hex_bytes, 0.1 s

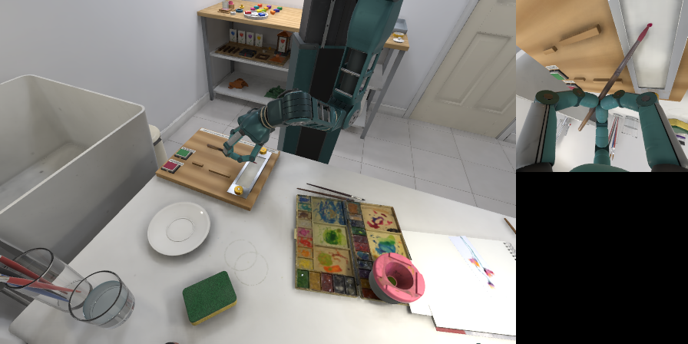R -59 459 501, -61 77 -19, 29 0 -96, 2, tips 0 -15 136, 6 3 136, -6 3 137. Base. Camera 539, 4 72 69, 100 -5 0

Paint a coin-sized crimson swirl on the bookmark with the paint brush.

7FF7F5800800800800FFF800800800800800800800800800800800800
